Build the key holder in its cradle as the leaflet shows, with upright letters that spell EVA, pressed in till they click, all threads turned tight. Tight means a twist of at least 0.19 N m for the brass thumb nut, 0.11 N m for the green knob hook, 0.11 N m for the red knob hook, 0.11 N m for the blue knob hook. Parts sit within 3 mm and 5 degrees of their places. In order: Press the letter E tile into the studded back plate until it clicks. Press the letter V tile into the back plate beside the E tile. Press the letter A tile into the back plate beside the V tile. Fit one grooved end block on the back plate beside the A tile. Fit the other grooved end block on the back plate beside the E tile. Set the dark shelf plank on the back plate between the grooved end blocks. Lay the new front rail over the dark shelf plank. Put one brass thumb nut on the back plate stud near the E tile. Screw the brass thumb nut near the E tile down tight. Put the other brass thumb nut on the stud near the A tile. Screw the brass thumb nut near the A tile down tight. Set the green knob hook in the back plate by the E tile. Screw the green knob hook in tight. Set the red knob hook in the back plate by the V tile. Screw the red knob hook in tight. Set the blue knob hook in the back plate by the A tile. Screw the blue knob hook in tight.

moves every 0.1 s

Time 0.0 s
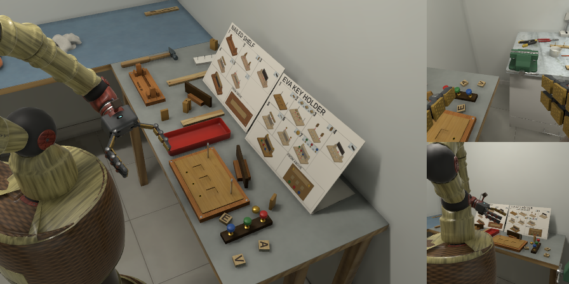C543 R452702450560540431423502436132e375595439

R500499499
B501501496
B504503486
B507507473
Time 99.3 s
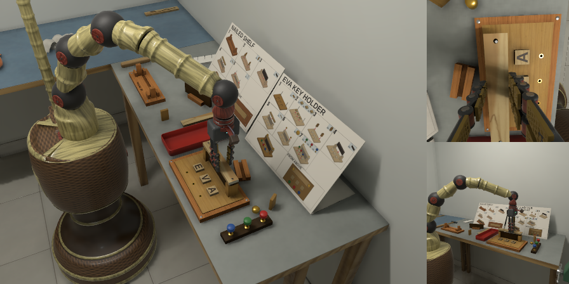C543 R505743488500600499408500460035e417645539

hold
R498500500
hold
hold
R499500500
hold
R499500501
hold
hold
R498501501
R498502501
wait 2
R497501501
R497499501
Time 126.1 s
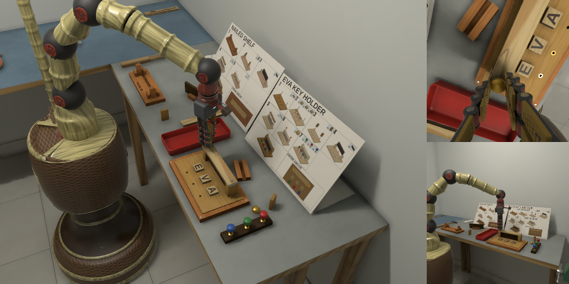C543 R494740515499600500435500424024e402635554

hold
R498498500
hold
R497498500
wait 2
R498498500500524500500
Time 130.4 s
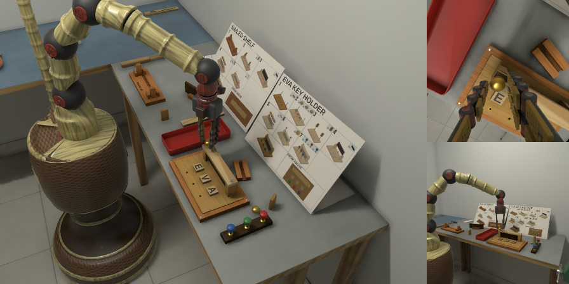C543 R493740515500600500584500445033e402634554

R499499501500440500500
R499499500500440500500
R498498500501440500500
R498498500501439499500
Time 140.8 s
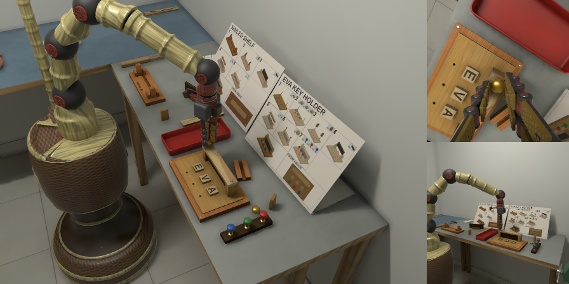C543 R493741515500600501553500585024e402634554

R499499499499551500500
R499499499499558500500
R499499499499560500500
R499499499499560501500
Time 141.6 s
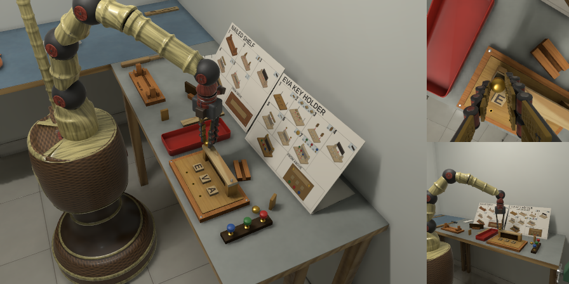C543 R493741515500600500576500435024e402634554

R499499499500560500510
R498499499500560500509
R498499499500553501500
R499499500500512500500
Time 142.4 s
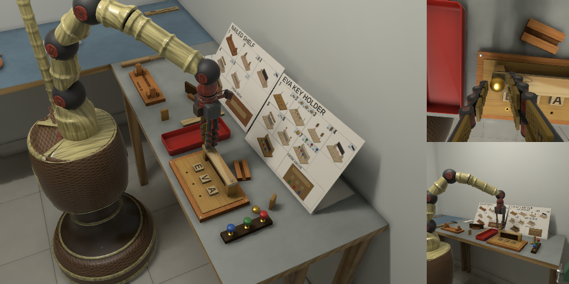C543 R493741515500600500561500421033e402634554

R499499500501439500500
R499498500500440499500
R498498500500440499500
R498498501500440500500
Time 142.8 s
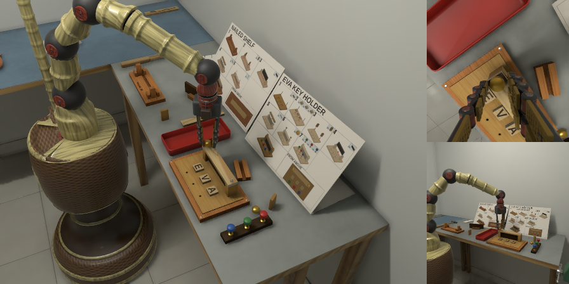C543 R493741515500600500600500497033e402634554

R499499501500440500500
R499498501500440500500
R498498500500439500500
R498498500500439500500
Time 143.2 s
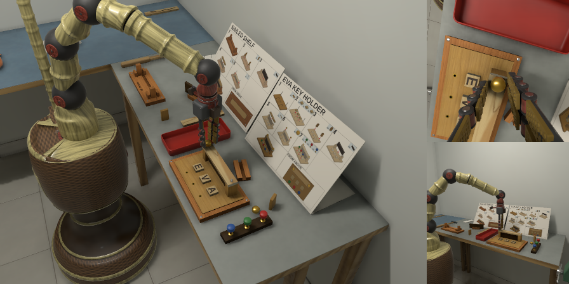C543 R493741515500600500567500575033e402634554

R499498500500440499500
R499498501500440499500
R499498501500440500500
R499498501500440500500
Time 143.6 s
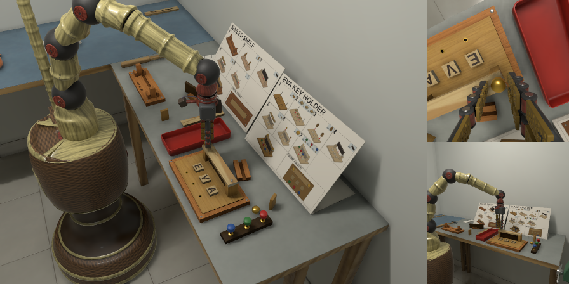C543 R493741515500600500486500599033e402634554

R499498500500440500500
R498498500500439500500
R498498500500439500500
R499498501500440499500
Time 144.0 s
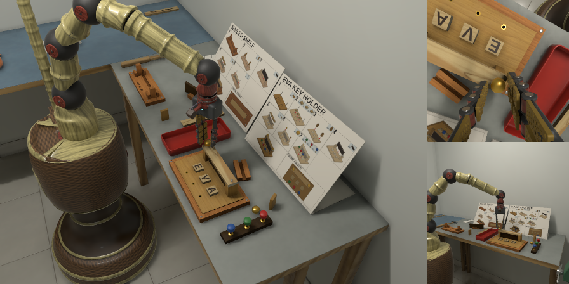C543 R493741515500600500415500552033e402634554

R499498501500440499500
R498498501500440500500
R499499500500440500467
R499499500500440500500
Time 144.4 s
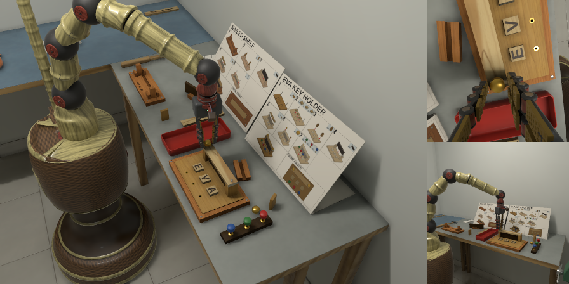C543 R493741515500600500405500468033e402634554

R499498500500443499500
R498498501500464499500
R498498501500486500500
hold
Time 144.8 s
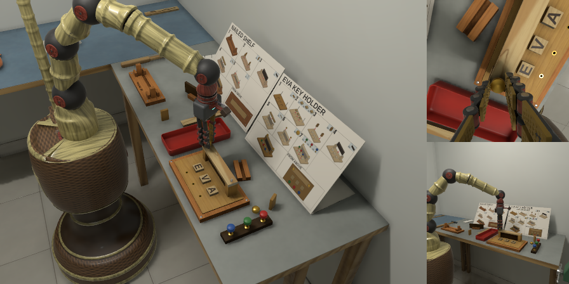C543 R494741515500600500435500424025e402634554

hold
hold
hold
hold
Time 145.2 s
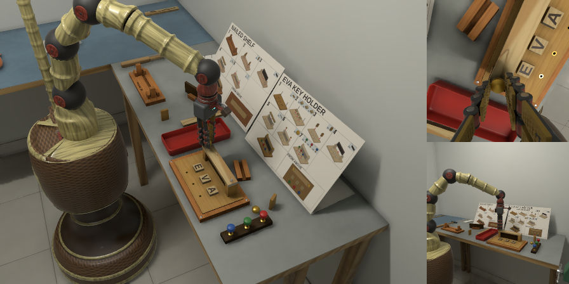C543 R494741515500600500436500423024e402634554

R498498500500525500500
R498499500500549500500
R498499500500560500500
R498499500500560500500
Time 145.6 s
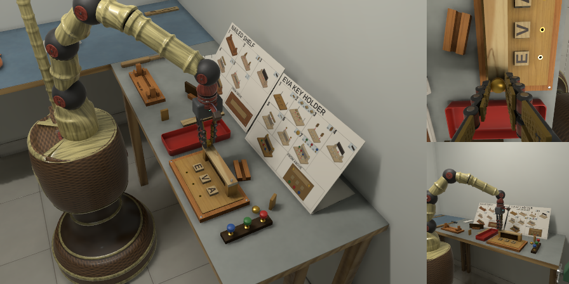C543 R493741515500600500405500469024e402634554

R498499500500560500500
R499499501500560500500
R499499501500561500500
R499499501500561500500
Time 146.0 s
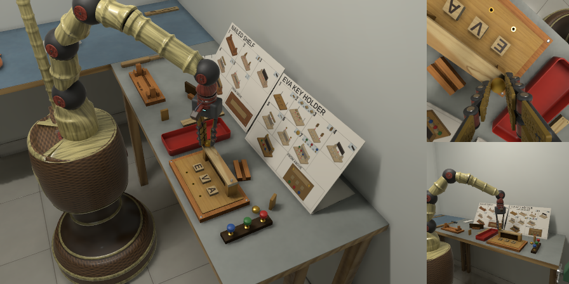C543 R493741515500600500415500553024e402634554

R499499500500560501500
R499499500500560501500
R500499500500560500500
R500499500500561500500
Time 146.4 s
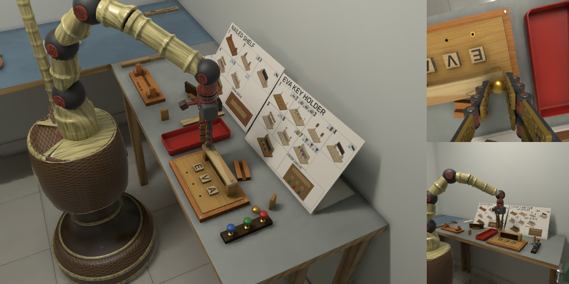C543 R493741515500600500486500599024e402634554

R499499500500561500500
R499499500500558500500
R499499500500544499500
R499499499499529499500
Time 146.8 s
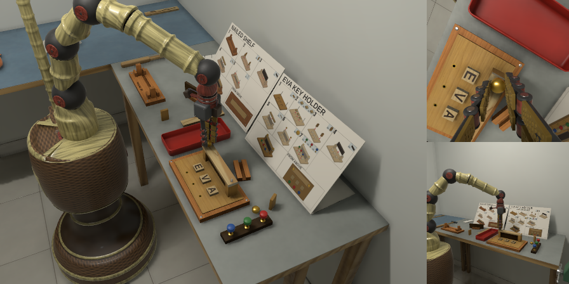C543 R493741515500600500560500580024e402634554

R499499499499522500500
R499499499500520500500
R499499499500520500500
R499499499499522500500
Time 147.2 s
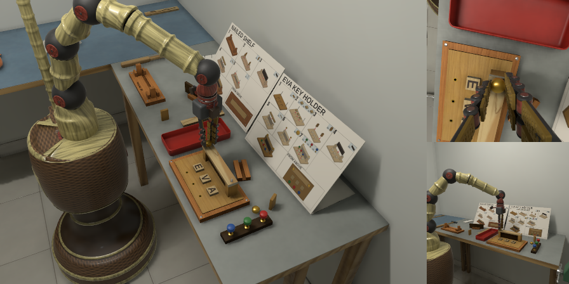C543 R493741515500600501582500558024e402634554

R499499499499536500500
R499499499499551500500
R499499499499559500500
R499499499499560500500
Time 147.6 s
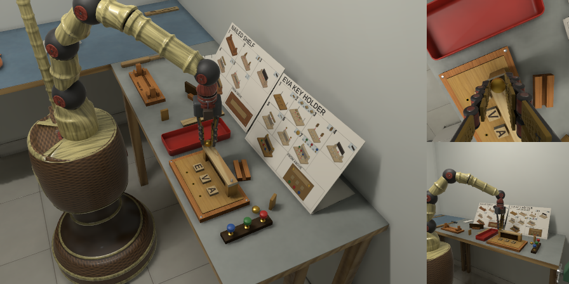C543 R493741515500600501600500495024e402634554

R499499499499560501500
R498499498500560501500
R498499499500561500500
R498499499499561500510
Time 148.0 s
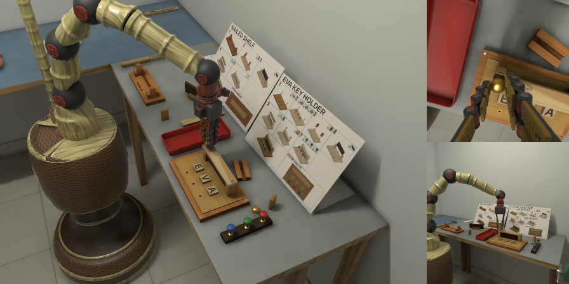C543 R494741515500600501561500420024e402634554

R498499499499560501509
R498499499500552501500
R498498499500512500500
R498497501499468499500
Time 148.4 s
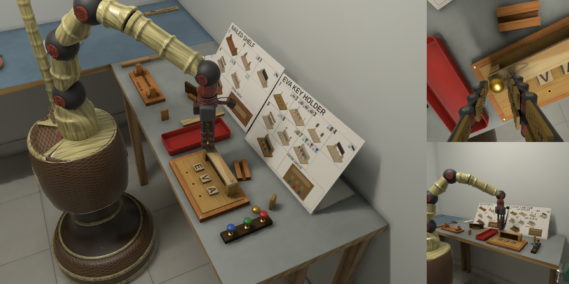C543 R493741514500600501505501400034e403634553

R498497501499444499500
R499497501500440500500
R499498500500440500500
R499499500500439500500
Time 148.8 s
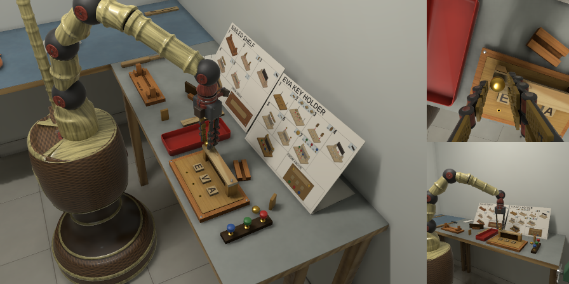C543 R493741515500600500577500436033e402634554

R498498501500439500500
R499497501500440500500
R499498501500440500500
R499499500500440500500
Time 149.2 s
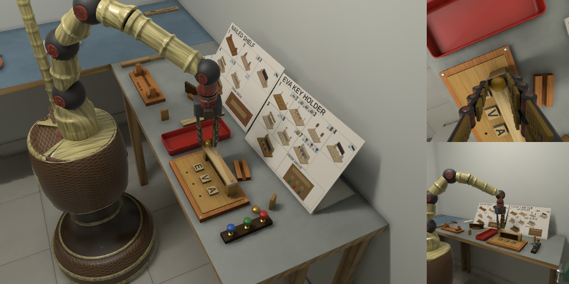C543 R493741515500600500600500508033e402634554

R499499500501440500500
R498498500501440500500
R498498500500439499500
R498498501500439499500
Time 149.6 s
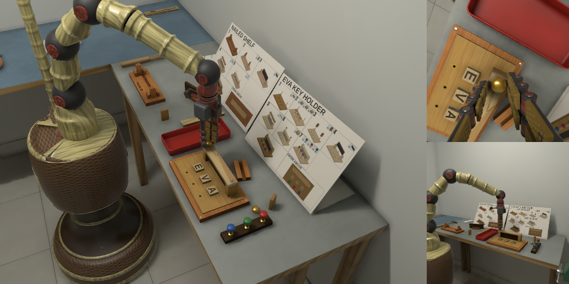C543 R493741515500600500549500587033e402634554

R499498501500440500500
R499498501500440500500
R499498500500440500500
R499498500500440499500
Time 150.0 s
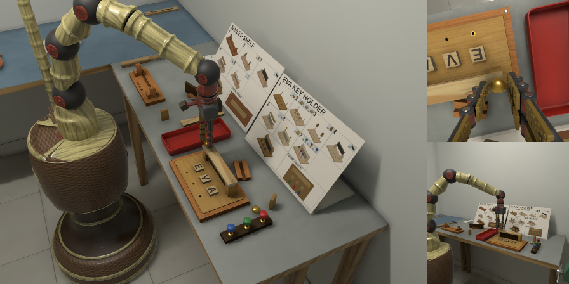C543 R493741515500600500464500593033e402634554

R499498500500440499500
R498498501500439500500
R498498501500439500500
R499498501500440500500
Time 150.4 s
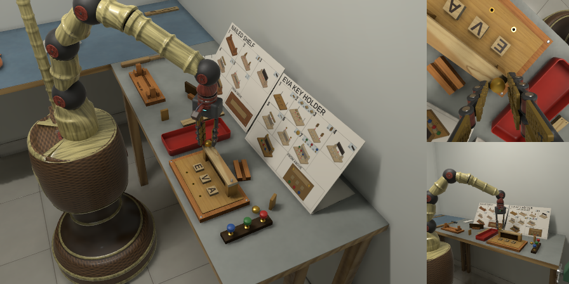C543 R493741515500600500409500542033e402634554

R499499500500440499500
R499498500500440499467
R498498501500440500500
R498498501500444500500
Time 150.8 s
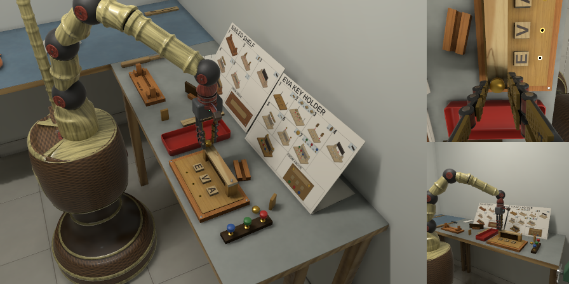C543 R493741515500600500414500448033e402634554

R499499501500464500500
R499498500500486499500
Re500510500
R498498500500500500500
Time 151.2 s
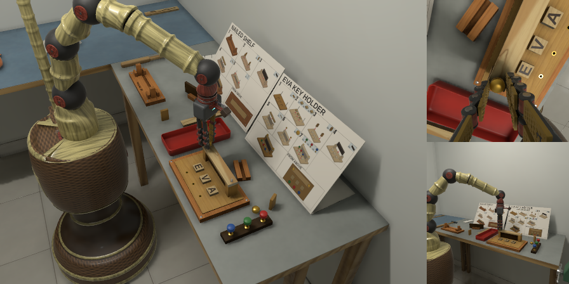C543 R493741515500600500435500424028e402634554

R498498500
hold
hold
R498498500500524500500
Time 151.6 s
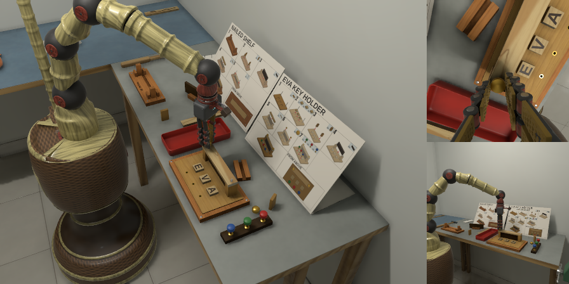C543 R494741515500600500435500424024e402634554

R498499500500549500500
R498499500500560500500
R498499500500560500500
R498499500500560500500
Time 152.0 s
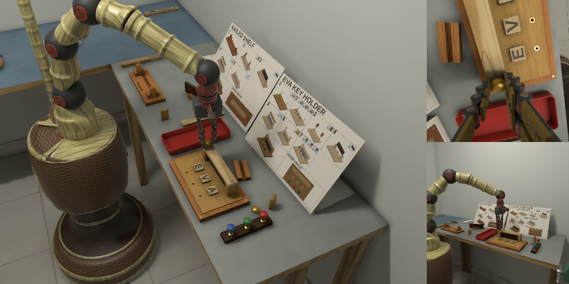C543 R493741515500600500402500480024e402634554

R498499501500561500500
R499499501500561501500
R499499501500560501500
R499499500500560500500
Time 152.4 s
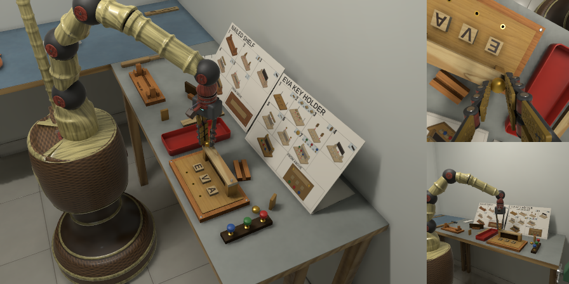C543 R493741515500600500429500570024e402634554

R499499500500560500500
R499499500500561500500
R500499500500561500500
R500499500500560500500
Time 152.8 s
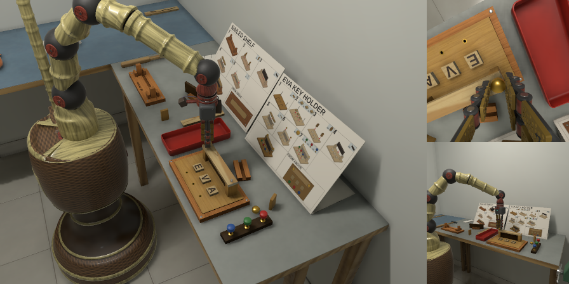C543 R493741515500600500509500600024e402634554

R500499500500560500500
R499499500500561500500
R499499499500561500500
R499499499499560500500
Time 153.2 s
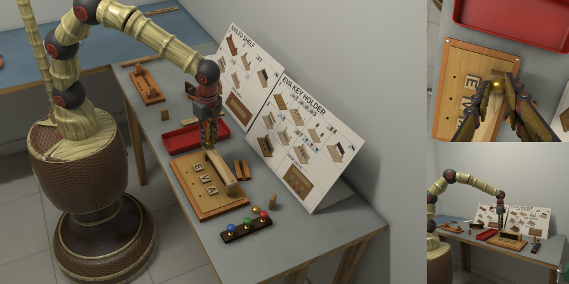C543 R493741515500600501582500557024e403634554

R499499499499560500500
R499499499499560500500
R499499499499558500500
R498498501500478500500
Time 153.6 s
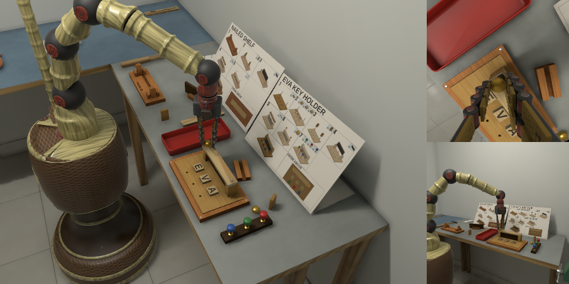C543 R493741515500600500597501477025e403634554

hold
hold
hold
hold
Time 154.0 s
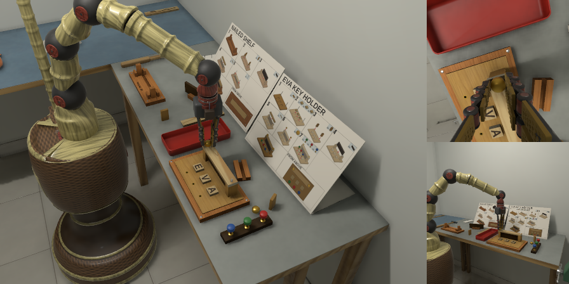C543 R493741515499600500599501515024e403634554

R499498501500506499500
R499498500499514499500
R500498500499518499500
R499498500500519499500
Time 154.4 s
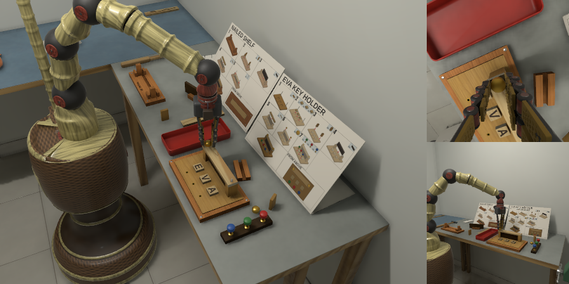C543 R493741515500600500600500501024e402634554

R499498500500519499500
R499498500500518500500
R499498500500511500500
R499498500500505500500
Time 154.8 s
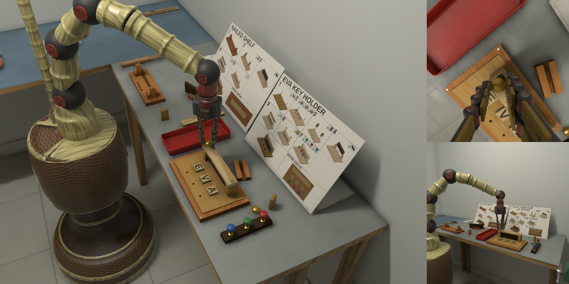C543 R493741515500600500598500479024e402634554

hold
hold
R499498500499501499514
hold
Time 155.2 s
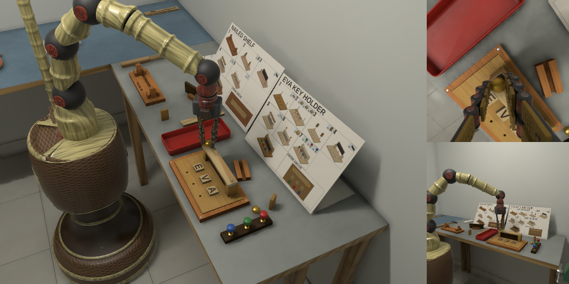C543 R493741515500600500598500478024e402634554

hold
R499498500500501500500
hold
hold
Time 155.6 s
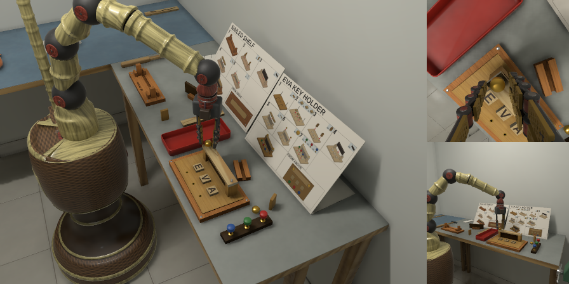C543 R494741515500600500597500477038e402634554

hold
hold
hold
hold
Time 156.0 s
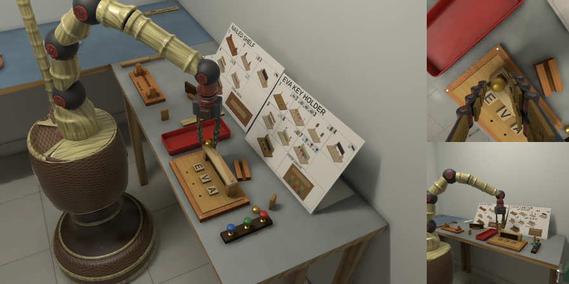C543 R493741515500600500597500477038e402634554

R499487501500499499500
R499475501499496499500
R499469502498483497500
R498473503497469495500
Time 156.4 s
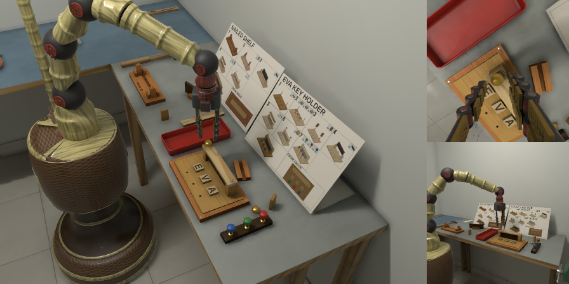C543 R494734515502600498599498488038e399632556

R499479504496458493500
R499485504494453492500
R500490504491450493500
R500492503489450493500
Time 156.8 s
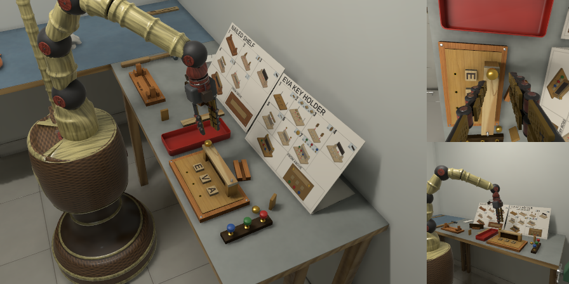C543 R494727517516599494580490559038e390628559

R500494504488450494500
R499495504487451494500
R500495504485451495500
R500495504483451495500
